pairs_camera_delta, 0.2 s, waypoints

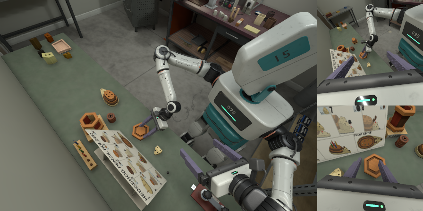R -91 155 921, -66 56 49, -33 -81 48, 66. L 148 152 538, -35 -31 89, 94 -18 30, 128. Base. Camera 1789, 7 -54 -84

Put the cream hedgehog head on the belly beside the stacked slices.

R: position x=+89 y=+85 z=-35 rotation rx=+1.5 ry=-11.2 rz=-18.6 | L: position x=+1 y=+1 z=+0 rotation rx=+0.4 ry=+0.5 rz=+0.1
